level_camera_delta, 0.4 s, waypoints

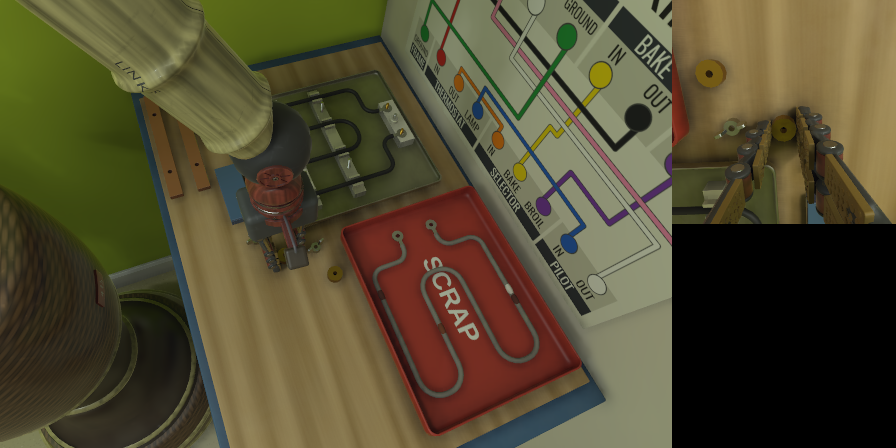R -42 614 253, 0 100 0, -93 0 -37, 25. Camera 651, 6 89 44, 100 -7 0

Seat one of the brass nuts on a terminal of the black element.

R500501499500500500490
